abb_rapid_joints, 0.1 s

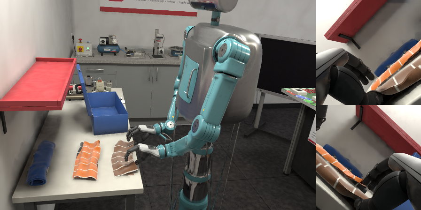R joints 2 17 -66 68 -98 -58 129, 359 -84 37, 72 8 -69, 68 8 73, 30, tips 15 24 124, 21 69 125, 4 69 125. L joints 19 15 -93 63 -69 -79 131, 386 101 39, 74 3 -67, -67 -3 -74, 31, tips 15 -24 125, 21 -69 126, 4 -70 125. Torso joints 538. Base. Camera 512 1192 768, -20 -91 -37, -98 19 6
T_ROB_R: MoveAbsJ [2.2,16.7,-66.0,67.9,-97.7,-57.9,129.4], vmax, fine, tool0;
T_ROB_R: g_MoveTo 30.2;
T_ROB_R: Set_thumb [15.1,24.1,124.5];
T_ROB_R: Set_index [20.8,69.4,125.4];
T_ROB_R: Set_middle [4.4,69.3,125.2];
T_ROB_L: MoveAbsJ [19.2,15.3,-93.2,62.7,-69.3,-78.7,131.0], vmax, fine, tool0;
T_ROB_L: g_MoveTo 30.6;
T_ROB_L: Set_thumb [15.4,-23.8,124.8];
T_ROB_L: Set_index [20.9,-69.1,125.6];
T_ROB_L: Set_middle [4.2,-69.8,124.9];
Set_torso [538.3];
Set_base [0.0,0.0,0.0];

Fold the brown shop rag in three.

T_ROB_R: MoveAbsJ [0.6,17.1,-65.4,70.2,-96.4,-57.9,127.2], vmax, fine, tool0;
T_ROB_R: g_MoveTo 30.0;
T_ROB_R: Set_thumb [15.5,23.9,124.5];
T_ROB_R: Set_index [20.9,70.0,125.8];
T_ROB_R: Set_middle [4.8,69.8,124.8];
T_ROB_L: MoveAbsJ [18.6,17.0,-93.7,66.1,-69.1,-78.9,129.8], vmax, fine, tool0;
T_ROB_L: g_MoveTo 30.5;
T_ROB_L: Set_thumb [15.4,-23.9,124.8];
T_ROB_L: Set_index [20.9,-69.0,125.6];
T_ROB_L: Set_middle [4.2,-69.8,124.8];
Set_base [0.1,0.0,0.0];
